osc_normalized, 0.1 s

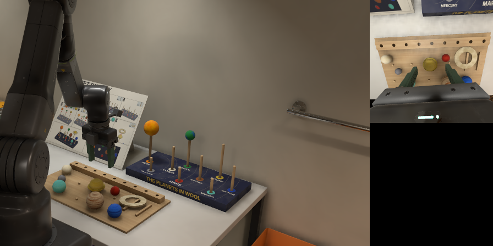R 508 149 119, 9 0 -100, 2 -100 0, 72. Base. Camera -483 -713 731, 82 46 -34, 51 -86 7

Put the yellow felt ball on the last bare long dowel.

[-0.023, 0.013, -0.059, 0.000, 0.000, 0.000, -0.31, 0.000, 0.000, 0.000]
